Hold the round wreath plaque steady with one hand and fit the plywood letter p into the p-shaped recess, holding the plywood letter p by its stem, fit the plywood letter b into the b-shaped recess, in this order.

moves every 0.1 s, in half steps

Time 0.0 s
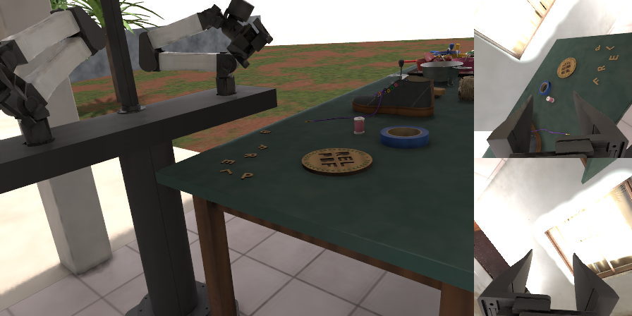C520 R390531426559518422567436537075 L512522534546543422424564490075

R500500500500500500460 L500500500500500500460
R511504501498494503460 L500502496506504497460
R527512506492484509461 L502506488517510491461
R550522510486470517500 L507516476529520484500
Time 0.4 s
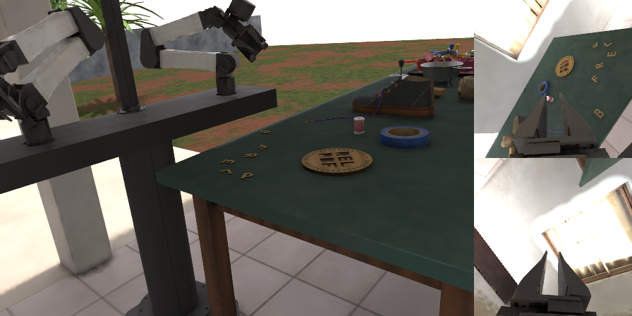C520 R393532427564517425567440543021 L512524532544547423424565497021

R572532515483456522500 L511524465540528479500
R591540522478446527500 L513536452549536475500
R607546526475438532500 L515546442557540472500
R617544525470436533500 L516554435561542470500
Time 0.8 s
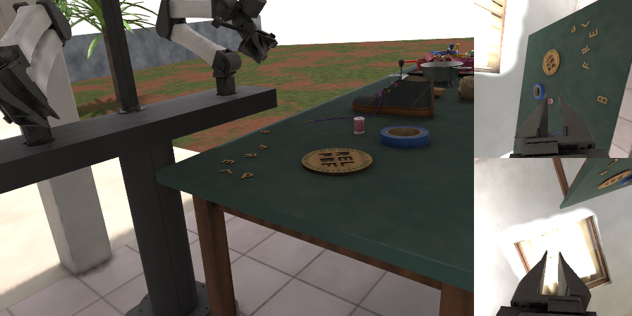C520 R411538431583521449555458572021 L514532523534566433437569536021

R625540522467434534500 L517556434561542470500
R629534520465434533500 L513558436562544471500
R635532521465430533500 L509564439563544474500
R637540527467430534500 L508564440565546475500
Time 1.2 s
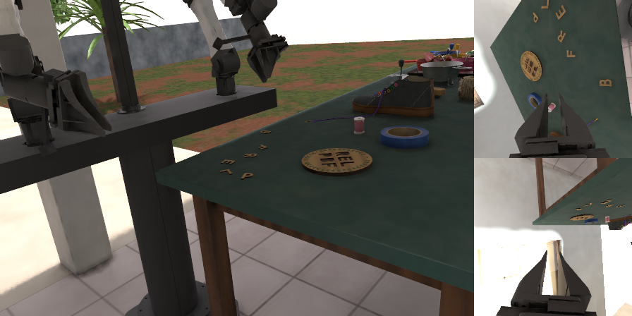C520 R435546436592533482525484595021 L516544513530584455464553576021

R633544534470430533500 L510556441563546474500
R629548536471430534500 L510548446561546473500
R624552536474432538500 L505546455560544474500
R616554535474432538500 L502540469556538479500
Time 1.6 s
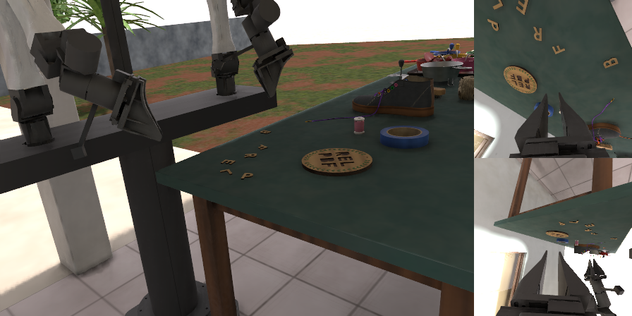C520 R459554441585551512483505598021 L517553503536591480495523597021

R610556537474432538500 L499530477549534482500
R601556536474432538500 L500522484536524486500
R597556536473432540500 L500518488524516490500
R587554533473430540500 L499512493
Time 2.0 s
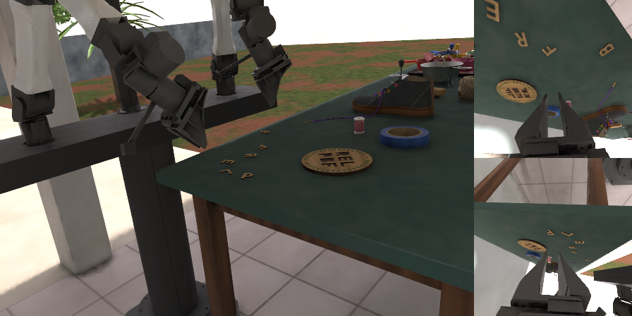C520 R479562446561572533442513580021 L517558501541591494509502600021

R579554531471430539500 L500506496506506497500
R566552526472432537500
R555550524475434536500
R541546521476440535500
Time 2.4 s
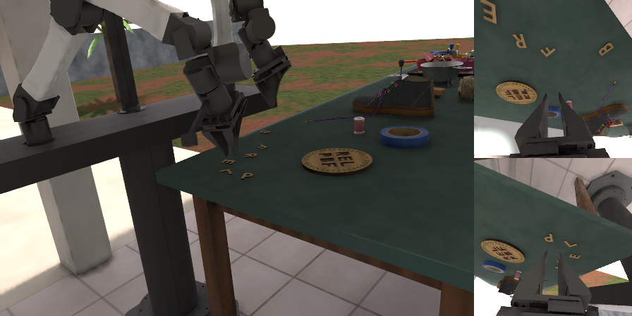C520 R492570450528588537412509547021 L517558501541591494510501599021

R529540518481448530500
R514538515485466522500
R513536510
R508530507
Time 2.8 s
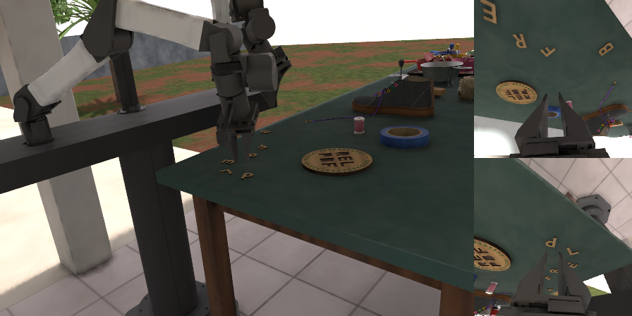C520 R496575452512593533404502529021 L517558501541591494510501599021

hold
R501514503
hold
hold
R496510500499502502500
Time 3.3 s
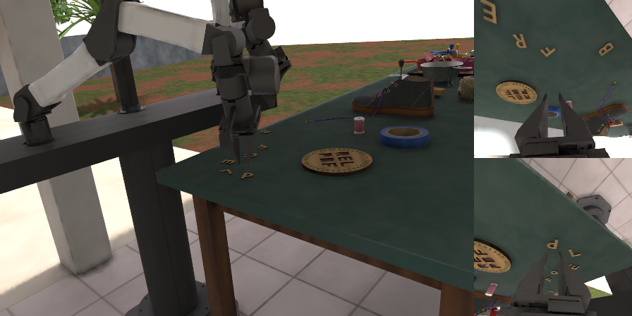C520 R497576452513593533404502529021 L517558501541591494510501599021

R492508493500506500500
R484526496501508503500
R480544498501506507500
R489542496500504504500
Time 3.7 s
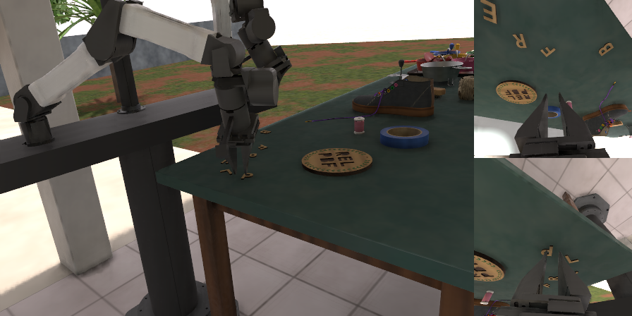C520 R494582452510594534405499532021 L517558501541591494510501599021

R499532493
R497530494
R488532498
R486530497502504505500
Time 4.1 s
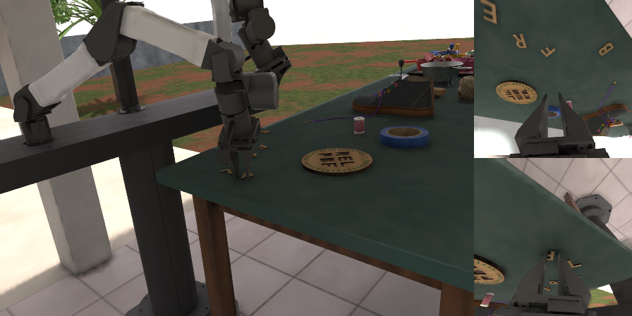C520 R495584451512594533405501532021 L517558501541591494510501599021

hold
hold
R486530497501502507479
hold
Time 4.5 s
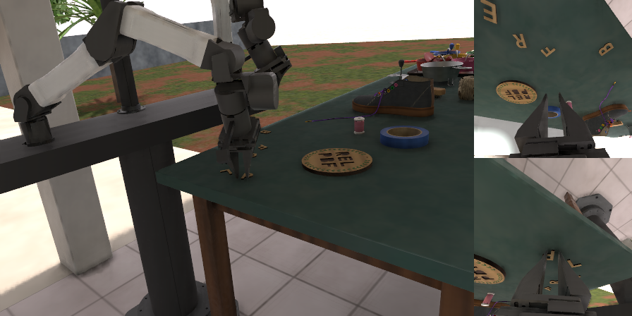C520 R495584451513593533405501533015 L517558501541591494510501599021

R486530497
hold
R488524498500504504500
R496496502499510502500
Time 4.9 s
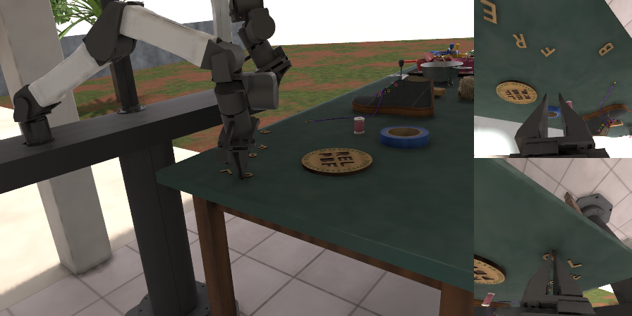C520 R495583451513593533406501533005 L517558501541591494510501599021

R504470505498520499500
R509462505499536497500
R511460509498552495500
R520458514498562492500
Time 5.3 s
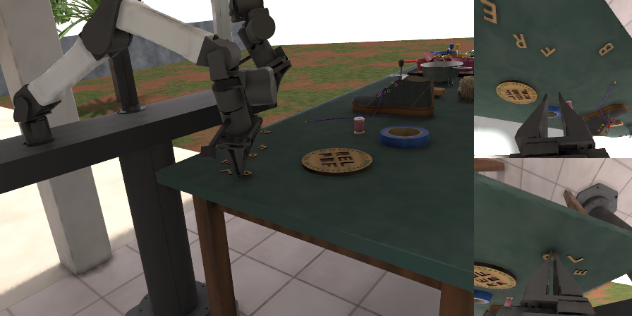C520 R495581452519594529417499556005 L517558501541591494510501599021

R526458515498568492500
R528462516499572493500
R522472517500572496500
R517480519500572496500
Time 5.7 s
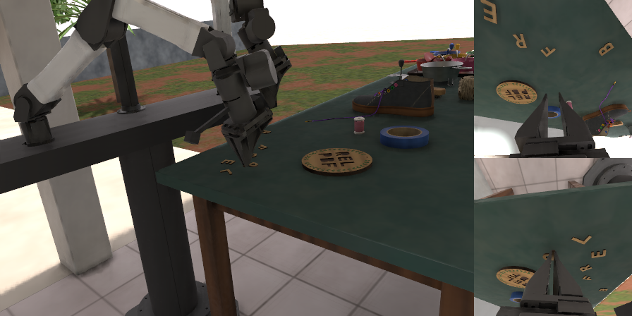C520 R499577455532593517451501587005 L517558501541591494510501599021

R517486519500572496500
R517486519500574496500
R520488518498572495500
R517500514499572497500
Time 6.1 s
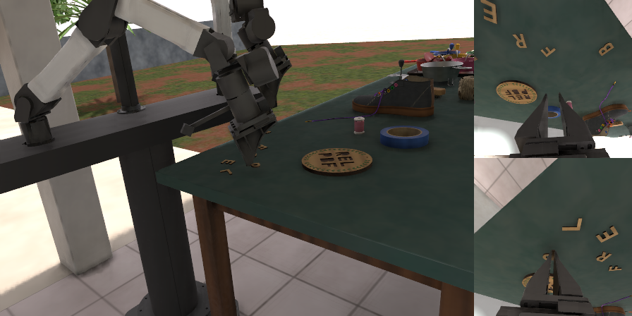C520 R500578458536593501496501600005 L517558501541591494510501599021

R514510512499568497500
R510514510498558499500
R509516508498546499500
R508518507500532500500
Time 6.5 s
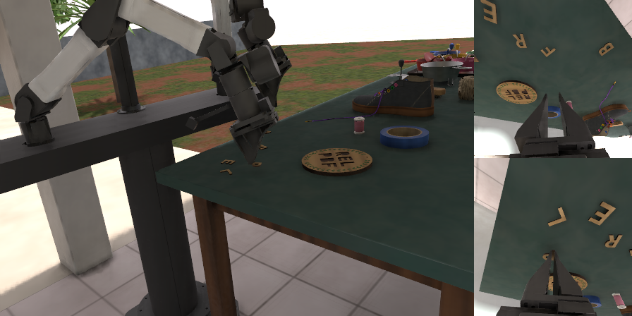C520 R502578459535593488531501595005 L517558501541591494510501599021

R506520506500520500500
R504518505
hold
hold
R503508502
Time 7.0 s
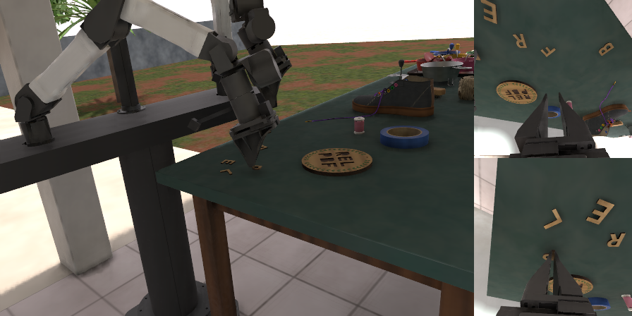C520 R502580460534593486537501593005 L517558501541591494510501599021

R498518495500504500500
R492530486501504503500
R490534490500504504500
R489536491
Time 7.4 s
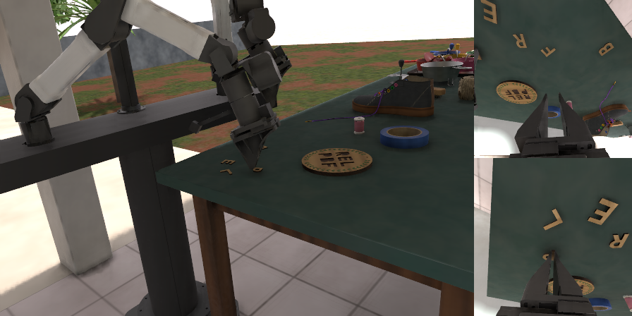C520 R502581459534593486538500593005 L517558501541591494510502599021

R489536491
R489536491
R491534492
R490536494
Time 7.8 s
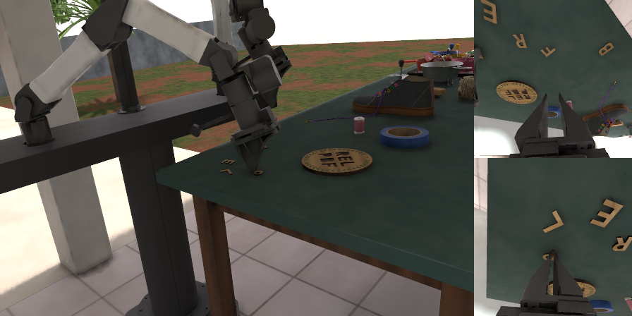C520 R502583458535593486538500593005 L517558501541591494510502599021

hold
R485536494501502507516
hold
R487536499502502505500
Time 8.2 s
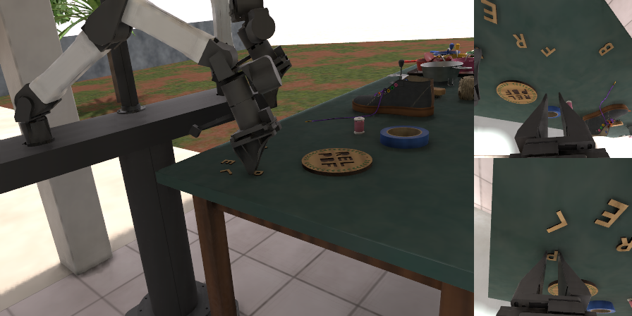C520 R502583457534593485538501592021 L517558501541591494510502599021

R489536503
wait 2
R498494496506506497500 L495506476501504498500
R502452488511512488493 L489514455499506497500
R504428468518524476500 L479522431501508498500
R508410440523536463500 L472526415501512498500
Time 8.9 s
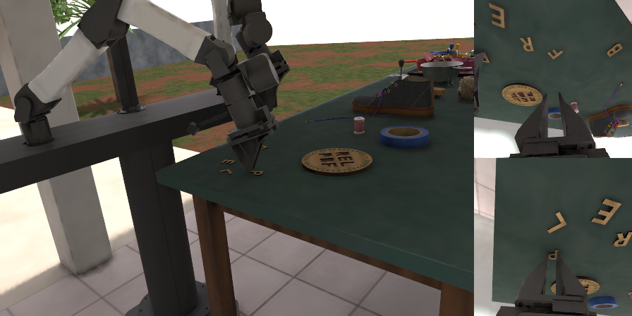C520 R500580456536593488544494590014 L515560495541591494513501599021

R513404408525546452500 L467530396501514498500
R513404388524550449500 L463534387501516498500
R507418382521550450500 L458540387502516501500
R499434387521546455500 L456544395502518501500
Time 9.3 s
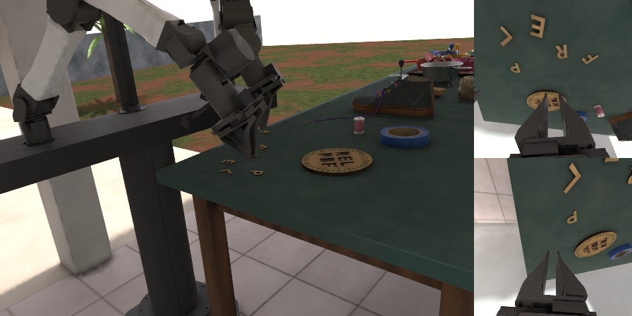C520 R502566437558581487563466570014 L509566474540591489523502597021

R492448404516540463500 L461550411501520503500
R491456422511532472500 L470552430501518503500
R492472440507520483500 L481546457502512501500
R497488461504506493500 L487538474
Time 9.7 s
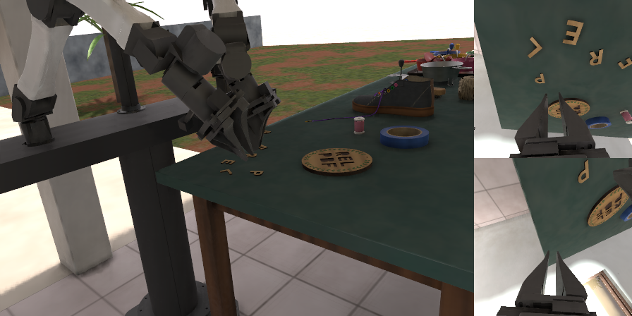C520 R501560422567571481569449552014 L504574461538591485532502595021

R501492478501500498500 L492524486
hold
hold
hold
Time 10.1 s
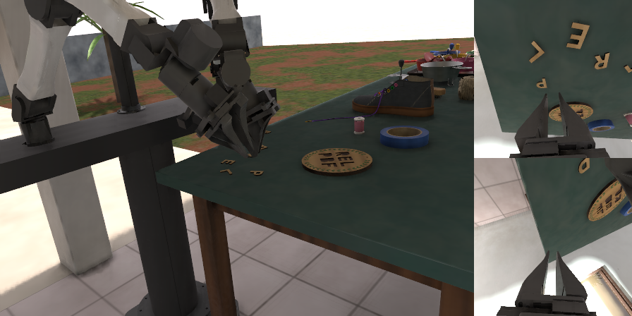C520 R501558419568570480568449552014 L503576461538591486533501595021

L487514486502502501500
L481522480505500503500
L479528481
L482532487505500503500
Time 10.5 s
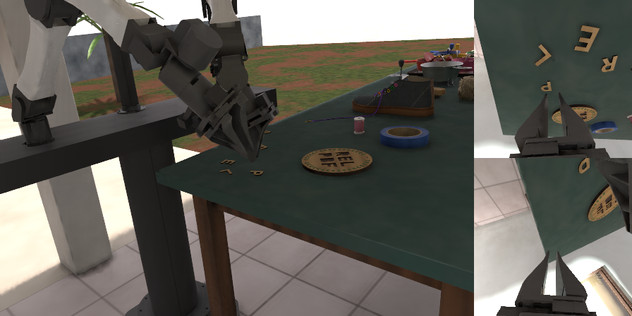C520 R501558419568570480568449552014 L501578458538592487533500595021

L487536495
L491540500503500502500
L493538501
L493534501502500501500
